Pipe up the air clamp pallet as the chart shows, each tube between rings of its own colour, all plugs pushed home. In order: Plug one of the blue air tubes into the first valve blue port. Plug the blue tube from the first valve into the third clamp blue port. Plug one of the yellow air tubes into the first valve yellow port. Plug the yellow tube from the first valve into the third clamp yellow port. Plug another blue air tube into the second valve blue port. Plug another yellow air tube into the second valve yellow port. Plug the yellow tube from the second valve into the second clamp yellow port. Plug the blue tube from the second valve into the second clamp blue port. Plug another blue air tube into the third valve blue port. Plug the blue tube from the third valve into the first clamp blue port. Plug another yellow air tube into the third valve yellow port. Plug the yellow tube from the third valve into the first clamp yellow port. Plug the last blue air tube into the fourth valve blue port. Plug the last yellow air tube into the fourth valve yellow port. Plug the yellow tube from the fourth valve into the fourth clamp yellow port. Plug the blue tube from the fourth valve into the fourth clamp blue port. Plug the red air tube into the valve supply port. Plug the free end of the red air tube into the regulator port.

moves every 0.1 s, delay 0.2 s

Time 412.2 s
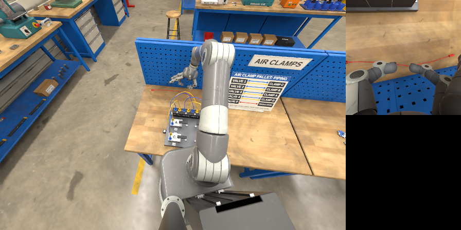C559 R515687435479597489403481518026t500474658i530624657m500523660r470625657e532573358

R443520518509478496500
R444521518509478497500
R444521518508478499500
R444522518508478500500
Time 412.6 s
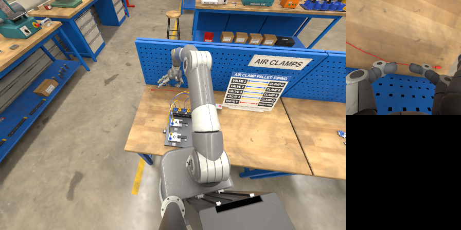C559 R489695444489599494402488482026t500474658i530624657m500523660r470625657e516585362

R445522518509478502500
R447521517510479503500
R453518515510481504500
R461515513508484504500
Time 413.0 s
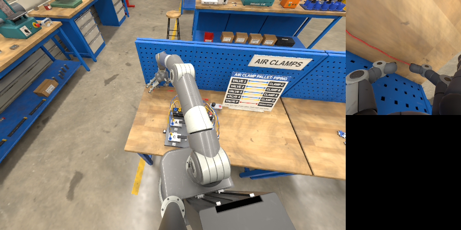C559 R464705451489599502414492449026t500474658i530624657m500523660r470625657e503603363

R472511510507488503500
R482508507505492503500
R492503504503496502500
R498501502
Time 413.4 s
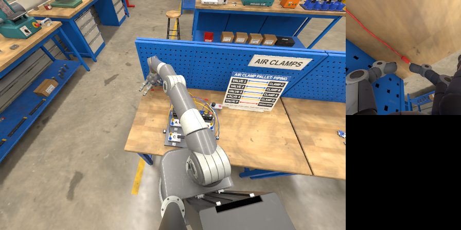C559 R448711456484598510428495431026t500474658i530624657m500523660r470625657e498615362

hold
hold
R503507500500499500500
R507514499500498500500
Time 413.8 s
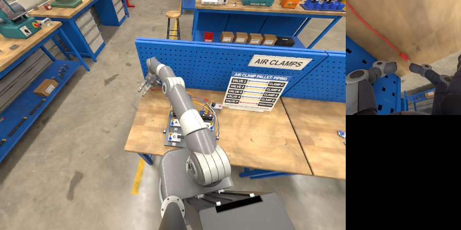C559 R447711457482598511430495429026t500474658i530624657m500523660r470625657e497615363

R509520498499498501500
R510520499499498501500
R507517500
R502512500
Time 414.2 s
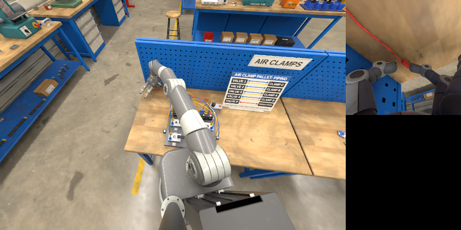C559 R450719456481598510432494427026t500474658i530624657m500523660r470625657e499620363

R499505500
hold
R500502499t500500501
Rt500502501m500496500
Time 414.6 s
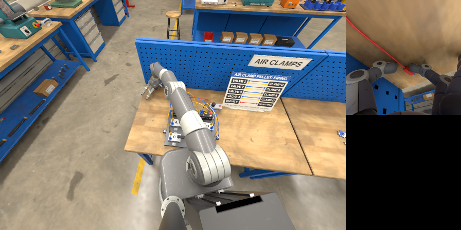C559 R451722457481598510432494427026t500474657i530624657m500523660r470625657e499623363

Rt500503501m500495500
Rt500504500
R499503499t500504500m500495500
Rm500495500
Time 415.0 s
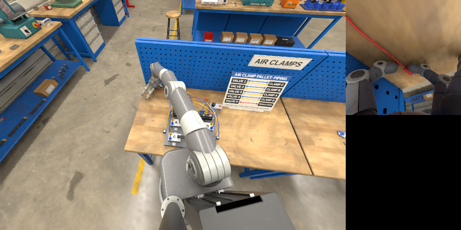C559 R451722457482598510432495427019t500477657i530624657m500519660r470625657e499622363

Rt500503501m500495500
Rt500503501m500495500
Rt500503501m500495500
Rt500504500m500495500
